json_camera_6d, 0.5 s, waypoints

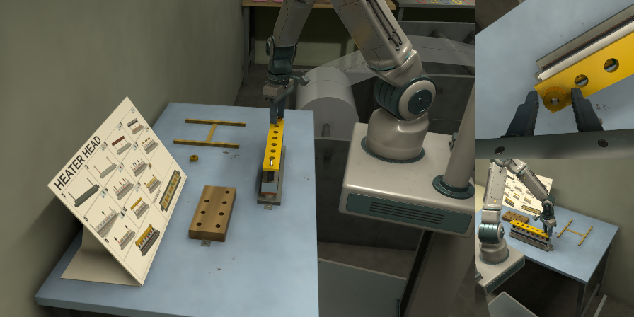R 126 -132 1270, 1 84 54, -55 46 -70, 38. Base. Camera 702, -1 -84 -54
{"arm": {"position": [0.126, -0.132, 1.270], "rotation": [0.832, 0.292, -0.471, -0.555, 0.456, -0.696], "gripper": 0.038}, "base": [0.000, 0.000, 0.000]}

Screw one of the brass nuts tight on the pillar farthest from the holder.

{"arm": {"position": [0.126, -0.132, 1.270], "rotation": [0.850, -0.283, 0.445, 0.527, 0.461, -0.714], "gripper": 0.038}, "base": [0.000, 0.000, 0.000]}
